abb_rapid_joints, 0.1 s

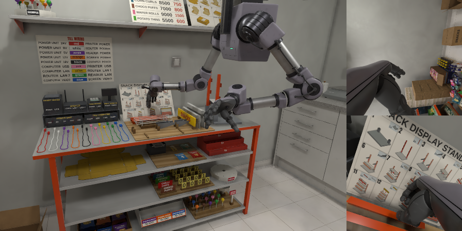R joints 13 16 75 -14 -79 86, 489 -483 114, 10 12 -99, 10 -99 -11, 23, tips 15 28 125, 22 66 125, 5 66 125, -11 40 66, -27 38 59. L joints -48 11 128 -70 -54 31, 235 435 275, 5 86 -51, -98 -6 -21, 96, tips 15 12 123, 26 -105 124, 5 -106 125, -16 -106 122, -40 -102 103. Torso joints 637. Base. Camera 515 1192 555, -12 -95 -29, -99 12 2
T_ROB_R: MoveAbsJ [12.6,16.4,75.2,-13.9,-78.6,86.3], vmax, fine, tool0;
T_ROB_R: g_MoveTo 23.0;
T_ROB_R: Set_thumb [15.2,27.9,124.6];
T_ROB_R: Set_index [22.2,66.0,125.3];
T_ROB_R: Set_middle [5.0,65.8,125.4];
T_ROB_R: Set_ring [-11.3,40.4,66.4];
T_ROB_R: Set_little [-27.0,37.5,59.2];
T_ROB_L: MoveAbsJ [-47.8,11.0,127.9,-69.8,-54.5,31.0], vmax, fine, tool0;
T_ROB_L: g_MoveTo 96.0;
T_ROB_L: Set_thumb [15.1,12.0,123.1];
T_ROB_L: Set_index [25.9,-105.4,124.4];
T_ROB_L: Set_middle [5.0,-106.2,125.3];
T_ROB_L: Set_ring [-16.1,-106.3,121.7];
T_ROB_L: Set_little [-39.7,-102.0,103.2];
Set_torso [637.3];
Set_base [0.0,0.0,0.0];

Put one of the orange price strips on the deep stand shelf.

T_ROB_R: MoveAbsJ [13.3,12.9,69.9,-24.0,-73.5,83.8], vmax, fine, tool0;
T_ROB_R: g_MoveTo 23.1;
T_ROB_R: Set_thumb [15.2,27.6,124.3];
T_ROB_R: Set_index [22.2,65.4,125.8];
T_ROB_R: Set_middle [5.0,65.7,125.3];
T_ROB_R: Set_ring [-11.3,40.4,66.6];
T_ROB_R: Set_little [-27.0,37.5,59.1];
T_ROB_L: MoveAbsJ [-47.9,11.1,127.9,-69.7,-54.5,31.2], vmax, fine, tool0;
Set_base [-0.1,0.0,0.0];
